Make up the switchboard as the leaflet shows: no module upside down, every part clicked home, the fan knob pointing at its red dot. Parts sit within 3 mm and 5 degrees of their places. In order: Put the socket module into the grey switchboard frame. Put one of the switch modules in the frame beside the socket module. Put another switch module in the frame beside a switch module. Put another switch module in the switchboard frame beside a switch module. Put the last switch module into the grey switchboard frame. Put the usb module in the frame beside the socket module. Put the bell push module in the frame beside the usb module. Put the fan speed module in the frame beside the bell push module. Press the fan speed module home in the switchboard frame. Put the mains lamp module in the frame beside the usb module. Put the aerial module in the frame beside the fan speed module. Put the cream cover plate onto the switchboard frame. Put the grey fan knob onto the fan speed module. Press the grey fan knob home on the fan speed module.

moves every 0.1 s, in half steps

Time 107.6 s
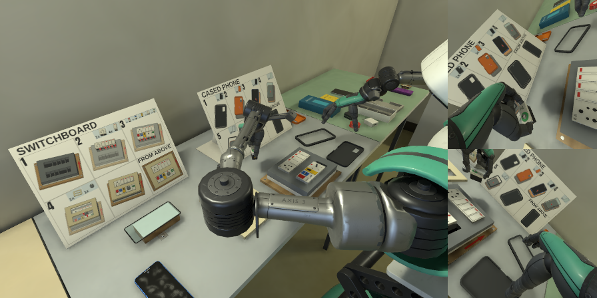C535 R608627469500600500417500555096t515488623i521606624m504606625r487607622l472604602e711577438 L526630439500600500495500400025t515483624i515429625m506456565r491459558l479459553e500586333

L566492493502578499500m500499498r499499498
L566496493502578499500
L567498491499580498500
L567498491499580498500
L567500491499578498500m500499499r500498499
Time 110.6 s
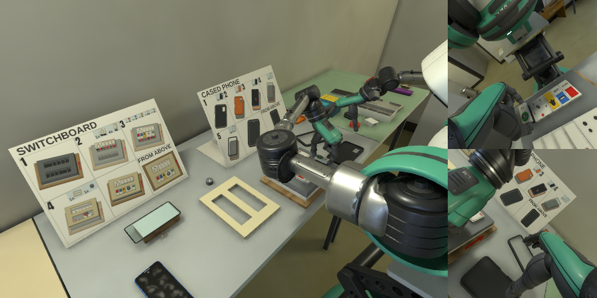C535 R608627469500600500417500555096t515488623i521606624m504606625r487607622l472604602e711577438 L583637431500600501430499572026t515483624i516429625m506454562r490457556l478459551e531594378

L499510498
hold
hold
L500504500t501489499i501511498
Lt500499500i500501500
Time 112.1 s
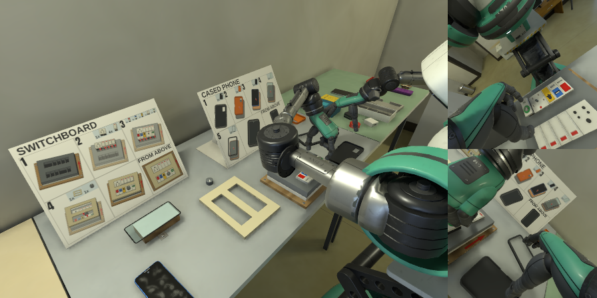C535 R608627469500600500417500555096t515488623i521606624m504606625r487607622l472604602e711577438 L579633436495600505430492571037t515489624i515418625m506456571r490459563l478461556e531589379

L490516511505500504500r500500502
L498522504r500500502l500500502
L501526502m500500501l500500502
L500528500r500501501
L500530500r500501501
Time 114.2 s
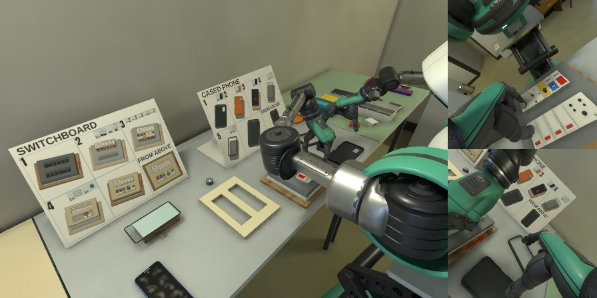C535 R607627469500600500417500555096t515489623i524602625m506605625r490540568l479539561e711577438 L578638437495600506430492571035t515489624i515420626m506456574r490460566l479461560e532592380

R452504471502492503500t500511501i500486501m500488500 L485480495502486503500
R421504452503486505500t500512501i500488500m500488500l500500499 L451466474499464498500i500490499e436490453
R399502435505484509500t500512500i500489500m500488500 L413464450496442493500i500503499e402494412
R388506425505482509500t500512500i500496500m500488500 L389478434494428490500i500507500e393508383
R387506426505480509500t500505500i500495500m501495500 L386490432493426485500i500507500e404514366
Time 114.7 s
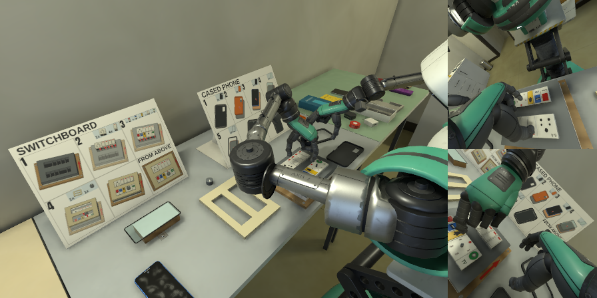C535 R584628455494600504410493543064t515507624i524586626m506586625r490540566l478539560e696570449 L559631427498600501406498535038t515489624i515415626m506456574r490460566l479461560e515591364

R388508428504480510500t500505500i500497500m501495500 L387498433495428484500e422514358
R389506430503482512500t500506500m500498500 L388500435498428485500i500502500e440510352
R389506430503482512500t501524497i499489499m500489498r500500498l500501498 L387500433499428487500e456502348
R389506430503480512500t500501500i500499500m500498500r500500501l501500500 L387502431501428486500e472496348
R388506428503480512500r500500501 L387500431503430486500e488488350
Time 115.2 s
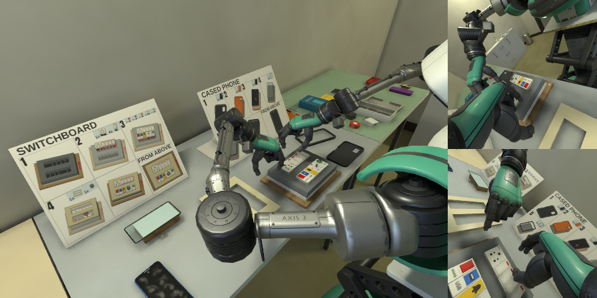C535 R554630436485599505405484526044t516520624i523578625m506579625r490540566l479539559e666566456 L530631410511599504405512470036t515489624i515418626m506456574r490460566l479461560e500593325

R389506430503480512500t499489501r500500501l500500501 L387500431503430486500e503480355
R389508430503482512500 L387502431506428487500
R390512431502482511500e394522483 L390506431510428489500
R394526434500480512500e398532476 L393522432511428491500
R403542442501482513500e411544473 L403536437509432492500
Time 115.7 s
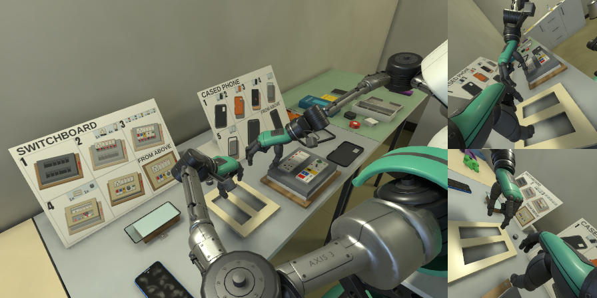C535 R525634418475597502403475509055t515512624i524582626m507582625r490540566l478539560e637571453 L501634393514597521444525421036t515489624i515418626m506456574r490460566l479461560e505585290

R434556461502486511500 L432550455509446495500
R466558483500490507500 L467554476506462499500
R490538499 L489534493503480501500
L500512500
hold
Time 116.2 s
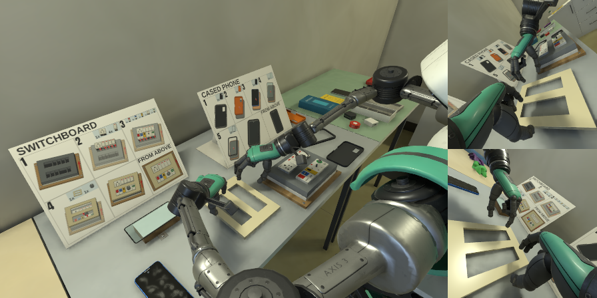C535 R519643414471596501404471503055t515512624i524582626m507582625r490540566l478539560e628580450 L495643389511596527465529411036t515489624i515418626m506456574r490460566l479461560e509581281

R500500500501500502500
hold
hold
R501500502
hold
R501500502
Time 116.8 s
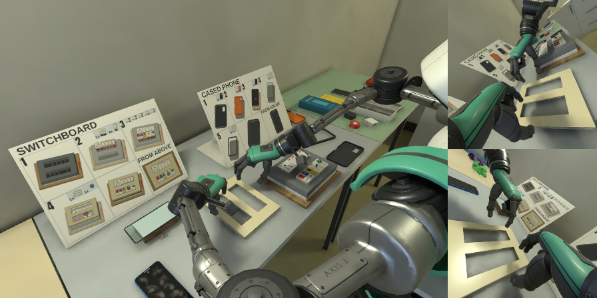C535 R519644414471596501404471503055t515512624i524582626m507582625r490540566l478539560e629581450 L495643389511596527464529411036t515489624i515418626m506456574r490460566l479461560e509581281

hold
hold
L503498501
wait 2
R502512499 L500512500502502499500
R502526496 L502524499
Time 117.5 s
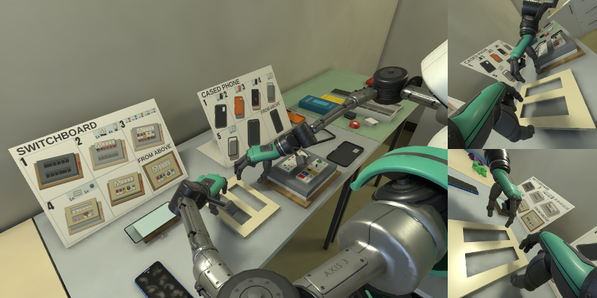C535 R519644415471596501404471503055t515512624i524582626m507582625r490540566l478539560e629581450 L495643389511596527464530412036t515489624i515418626m506456574r490460566l479461560e509582281

R500534496 L503534498
R498532497 L503532501
R498524497 L504524502
R497514495 L505514504
R494504494 L508506505
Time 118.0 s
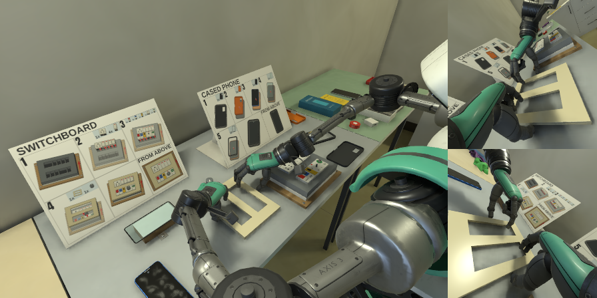C535 R518652414471596501404471503055t515512624i524582626m507582625r490540566l478539560e628587449 L496650389512595528464530412036t515489624i515418626m506456574r490460566l479461560e508583283

R493500493 L509502506
R493500493 L509500506
R494500494 L507498507
R495500496
Lt501497500
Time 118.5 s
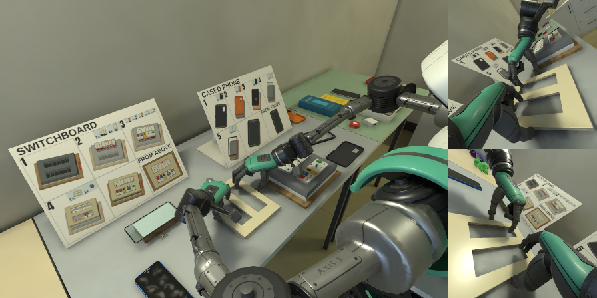C535 R517652412471596501404471503057t513509624i524582626m507582625r490540566l478539560e626587448 L497650391511595527464530412040t514492624i515418626m506456574r490460566l479461560e508584283

Rt503502500 Lt501496500
Rt504503500 Lt501495500
R501498497t504504500 L501498502t501494500
R501488497500502500500e500490500 L502486503500504500500t502494500
R502472496498508501500t504504500e501484502 L502472508500508500500t502493500
R510456494499518503500t505505500e505484504 L501458513502514499500
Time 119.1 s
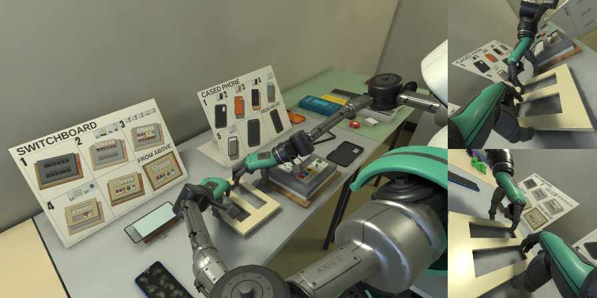C535 R517648412471596502405471507058t513508624i524582626m507582625r490540566l478539560e626586449 L497647391512596527460529413039t514492624i515418626m506456574r490460566l479461560e508584284

R521450492501526502500 L504450518502522499500t503492500
R527448495500530500500t505507501 L510446524502526499500
R533450496500532500500 L516450530499526498500t504491500
R539454499500532500500t506508500 L525456534499526498500
R544460503500532500500 L533462538499528498500t504490500
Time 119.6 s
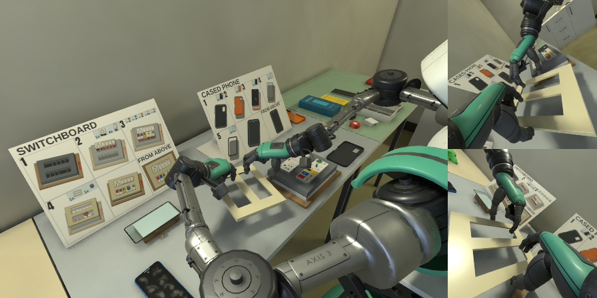C535 R526636412472595510410470531058t514509625i524582626m507582625r490540566l478539560e629583450 L501635398518596523442530424039t514491624i515418626m506456574r490460566l479461560e505587291

R549470507500532500500t506509500e510482505 L539470541502528499500
R552476508500532500500t506509500 L546476545502528499500t505489500
R552482508500532500500 L549484545499526498500
R553486510500532500500t507510500 L552488546499526498500t505488500e488512561
R553492510502532499500 L553494545502526499500e489508563
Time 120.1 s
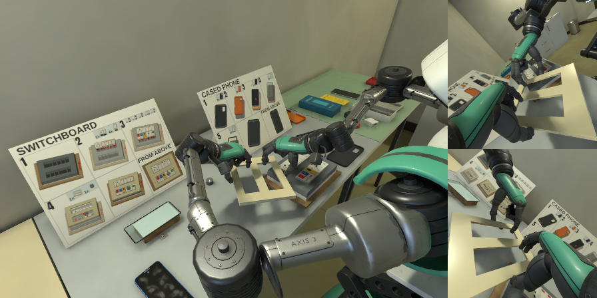C535 R540631415476595517422470555058t514509624i524582626m507582625r490540566l478539560e632580452 L511630409523596518425529440038t513491624i515418626m506456574r490460566l479461560e501591306

R553496510502532499500 L553496545502528499500t506487500
R550498509500532500500t507511499 L558498544499528498500
R550496509500532500500e497502499 L558498544499526498500
R548496510500534500500t508511499e493500497 L559500543501526497500t507488499
R546498510500534500500t508511499 L559498543502526499500
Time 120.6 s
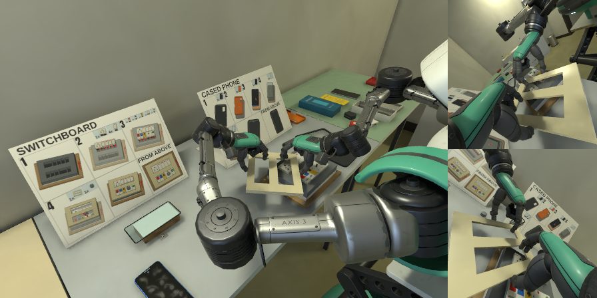C535 R554631417482596523440471574057t514510624i524582626m507582625r490540566l478539560e633581452 L525630420527595513413530460037t513490625i515418626m506456574r490460566l479461560e500595323

R546498510500532500500 L561498542500526500500t507487499
R546498510502532499500e491496496 L563500541499526498500t507487499
R544496511503534501500t508511500e484480493 L563500541499528498500t508487499
R541496510501534502500t509511500e487474494 L563500541499528498500
R541498510501534502500t509512500e487468494 L565500540499526498500
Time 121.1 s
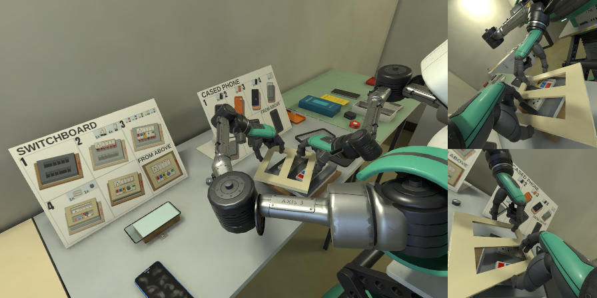C535 R567631419489596526462471588057t514510624i524582626m507582625r490540566l478539560e631579451 L539630431529596505406529482037t514489624i515418626m506456574r490460566l479461560e504596342

R540498511500534500500e484448489 L566498539502526499500
R541500513502534499500e482436485 L567502536502526499500
R539498514502534499500e486434485 L567502536499526498500t508488499
R539500514503534501500t509513499e489446486 L569504535499526498500
R534502514501532502500e492458486 L565504533500526500500
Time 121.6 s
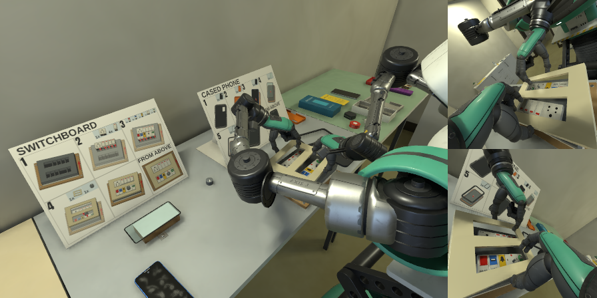C535 R578632421496596529487471595057t515510625i524582626m507582625r490540566l478539560e628565448 L555631441530595499405530505037t514489624i515418626m506456574r490460566l479461560e514596361

R523512511501524502500e489470486 L549516522500518500500
R510518508502516499500t509513499e485478488 L528524511499510498500
R500512504e485486488 L513516502
Rt509513499 Lt509487499
R496498505
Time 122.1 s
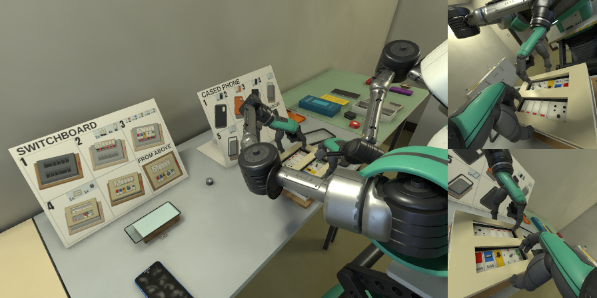C535 R581635422500596529495471596056t515511624i524582626m507582625r490540566l478539560e625561445 L559634443530595497405530511037t514489624i515418626m506456574r490460566l479461560e520596368

hold
Rt509514499
R495500503e493496493 L503504493
R492504502503502501500e488488488 L500508493501500497500
R494506501e487486487 L501510494t509486499
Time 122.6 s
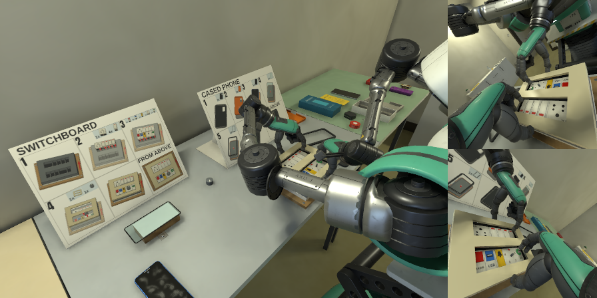C535 R580636422500596529495471595056t515511624i524582626m507582625r490540566l478539560e624559444 L559635443530595497405530512037t515489624i515418626m506456574r490460566l479461560e520597368

R495508503t510514498e487490487 L504510495
R496508505e489496490 L507512496
R496506505 L505510497e497506495
R494504506 L505508497
R496502505 L507504496
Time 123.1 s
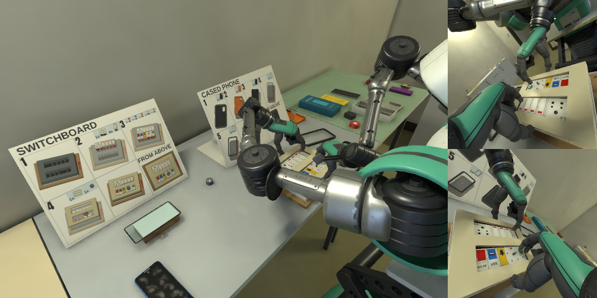C535 R580638422501596530495471595056t515511624i524582626m507582625r490540566l478539560e622557442 L559637443530595498405530512036t515488624i515418626m506456574r490460566l479461560e520597368

R498506504t510514499 Lt509487498
hold
L504502495
hold
Lt509486499
